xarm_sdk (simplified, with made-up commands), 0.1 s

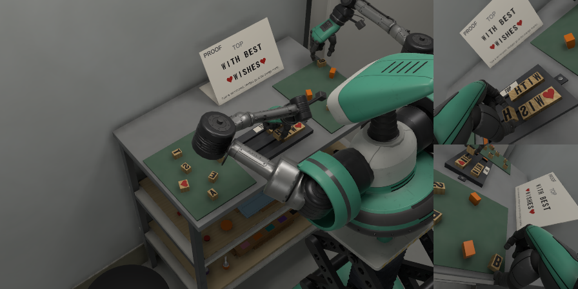R 613 -363 903, -1 0 -100, 29 96 -1, 29, tips 14 16 125, 15 77 125, 6 43 74, -10 40 66, -21 39 60. L 424 10 912, 0 0 -100, -100 0 0, 12, tips 16 -28 124, 15 -66 125, 7 -45 62, -10 -43 56, -22 -42 50. Base. Camera -522 901 2315, 55 -38 -75, -61 -79 -5
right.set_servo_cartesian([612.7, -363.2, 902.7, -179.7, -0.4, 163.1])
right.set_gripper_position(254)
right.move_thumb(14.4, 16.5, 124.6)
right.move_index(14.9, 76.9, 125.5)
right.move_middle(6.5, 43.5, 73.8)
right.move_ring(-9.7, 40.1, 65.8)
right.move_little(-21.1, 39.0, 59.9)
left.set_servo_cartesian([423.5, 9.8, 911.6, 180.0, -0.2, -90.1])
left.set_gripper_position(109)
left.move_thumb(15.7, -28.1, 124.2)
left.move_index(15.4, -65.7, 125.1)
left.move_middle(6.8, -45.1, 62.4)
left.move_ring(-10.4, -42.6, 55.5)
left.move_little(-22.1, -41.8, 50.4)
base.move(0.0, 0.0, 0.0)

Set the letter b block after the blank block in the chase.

right.set_servo_cartesian([611.1, -364.3, 890.6, -179.6, -0.3, 163.0])
right.set_gripper_position(183)
right.move_thumb(14.4, 22.4, 124.6)
right.move_index(14.9, 71.9, 125.5)
right.move_middle(6.5, 43.5, 73.9)
right.move_ring(-9.8, 39.6, 65.5)
right.move_little(-20.8, 38.9, 59.8)
left.set_servo_cartesian([424.4, 10.8, 897.2, 179.9, -0.2, -90.1])
left.set_gripper_position(0)
left.move_thumb(16.2, -42.6, 120.4)
left.move_index(17.0, -52.4, 121.4)
left.move_middle(6.8, -44.8, 62.8)
left.move_ring(-10.6, -42.9, 55.3)
left.move_little(-21.5, -41.3, 50.8)
